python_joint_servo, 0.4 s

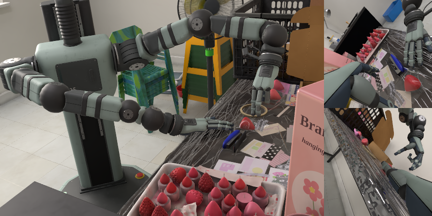R joints 91 -23 72 53 10 -9 -76, 451 360 737, 1 46 -89, 19 87 46, 24, tips 47 87 62, 22 118 85, 4 129 85, -15 122 82. L joints 135 45 -23 42 -68 -61 -26, 518 496 863, 0 1 -100, -73 68 0, 80, tips 13 9 104, 19 -87 105, 5 -82 106, -9 -34 55. Torso joints 498. Camera 1312 36 1336, -87 19 -46, 25 96 -9
right.servo_j([1.593, -0.398, 1.252, 0.923, 0.168, -0.164, -1.331])
right.gripper.move(0.024)
right.move_thumb(0.047, 0.087, 0.062)
right.move_index(0.022, 0.118, 0.085)
right.move_middle(0.004, 0.129, 0.085)
right.move_ring(-0.015, 0.122, 0.082)
left.servo_j([2.348, 0.777, -0.403, 0.739, -1.190, -1.061, -0.454])
left.gripper.move(0.080)
left.move_thumb(0.013, 0.009, 0.104)
left.move_index(0.019, -0.087, 0.105)
left.move_middle(0.005, -0.082, 0.106)
left.move_ring(-0.009, -0.034, 0.055)
torso.move(0.498)

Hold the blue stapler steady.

right.servo_j([1.609, -0.388, 1.259, 0.942, 0.174, -0.160, -1.323])
right.move_thumb(0.046, 0.087, 0.063)
right.move_index(0.022, 0.120, 0.081)
right.move_ring(-0.015, 0.121, 0.082)
left.servo_j([2.382, 0.715, -0.538, 0.815, -1.216, -0.933, -0.414])
left.gripper.move(0.073)
left.move_thumb(0.013, 0.001, 0.104)
left.move_index(0.020, -0.083, 0.105)
left.move_middle(0.005, -0.083, 0.105)
